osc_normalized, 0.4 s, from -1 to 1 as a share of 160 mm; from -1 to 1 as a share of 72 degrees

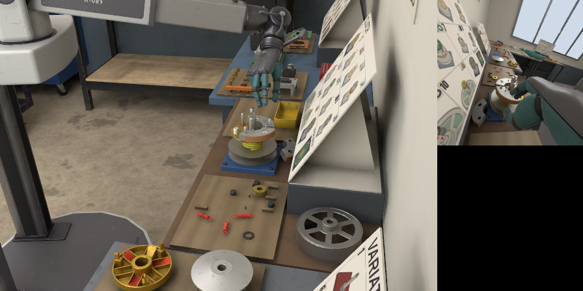R 708 -63 132, 19 -33 -93, -64 -76 14, 38, tips 16 45 120, 21 98 121, 4 98 123, -8 27 81, -16 28 72. Base. Camera 576 -1231 660, -2 87 -50, 100 0 -4

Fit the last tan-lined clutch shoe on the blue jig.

[0.000, 0.000, 0.000, 0.000, 0.000, 0.000, -0.40, -0.008, -0.301, 0.002, -0.023, 0.022, -0.008, 0.014, -0.346, -0.213, 0.001, 0.026, 0.014, -0.011, 0.019, -0.013, 0.000, 0.000, 0.000]
